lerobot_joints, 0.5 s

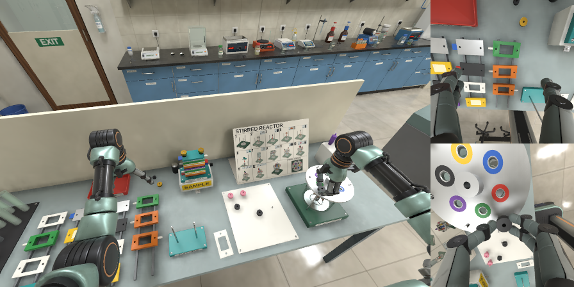R joints 5 58 95 59 -97 -165, 433 -513 199, 0 0 -100, -98 18 0, 18, tips 0 -17 145, 12 19 147, -12 18 146. L joints 39 -2 73 -2 -112 91, 603 217 203, 0 0 -100, 0 -100 0, 126, tips 0 75 145, 12 -74 147, -12 -74 147. Torso joints 813. Base. Head -12 42. Camera 136 -20 795, 72 -16 -67, -21 -98 0
{"right_j1.pos": 4.7, "right_j2.pos": 58.1, "right_j3.pos": 95.1, "right_j4.pos": 58.5, "right_j5.pos": -97.3, "right_j6.pos": -165.3, "right_grip.pos": 14, "right_thumb_x.pos": 0.0, "right_thumb_y.pos": -17.0, "right_thumb_z.pos": 144.9, "right_index_x.pos": 11.5, "right_index_y.pos": 18.6, "right_index_z.pos": 146.6, "right_middle_x.pos": -11.5, "right_middle_y.pos": 17.6, "right_middle_z.pos": 146.3, "left_j1.pos": 39.2, "left_j2.pos": -2.4, "left_j3.pos": 73.0, "left_j4.pos": -1.9, "left_j5.pos": -111.8, "left_j6.pos": 90.8, "left_grip.pos": 100, "left_thumb_x.pos": 0.0, "left_thumb_y.pos": 75.1, "left_thumb_z.pos": 145.4, "left_index_x.pos": 11.5, "left_index_y.pos": -74.1, "left_index_z.pos": 146.5, "left_middle_x.pos": -11.5, "left_middle_y.pos": -74.1, "left_middle_z.pos": 146.5, "t1.pos": 812.9, "forward.pos": 0.0, "left.pos": 0.0, "turn_left.pos": 0.0, "pan.pos": -12.4, "tilt.pos": 42.2}

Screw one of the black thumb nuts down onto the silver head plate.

{"right_j1.pos": 4.7, "right_j2.pos": 57.2, "right_j3.pos": 94.6, "right_j4.pos": 57.5, "right_j5.pos": -97.0, "right_j6.pos": -165.8, "right_grip.pos": 2, "right_thumb_x.pos": 0.0, "right_thumb_y.pos": -8.7, "right_thumb_z.pos": 141.9, "right_index_x.pos": 11.5, "right_index_y.pos": 11.4, "right_index_z.pos": 144.4, "right_middle_x.pos": -11.5, "right_middle_y.pos": 11.5, "right_middle_z.pos": 144.4, "left_j1.pos": 39.2, "left_j2.pos": -2.4, "left_j3.pos": 73.0, "left_j4.pos": -1.9, "left_j5.pos": -111.8, "left_j6.pos": 90.8, "left_grip.pos": 100, "left_thumb_x.pos": 0.0, "left_thumb_y.pos": 75.2, "left_thumb_z.pos": 145.4, "left_index_x.pos": 11.5, "left_index_y.pos": -74.1, "left_index_z.pos": 146.5, "left_middle_x.pos": -11.5, "left_middle_y.pos": -74.1, "left_middle_z.pos": 146.5, "t1.pos": 812.9, "forward.pos": 0.0, "left.pos": -0.2, "turn_left.pos": 0.0, "pan.pos": -12.4, "tilt.pos": 42.2}
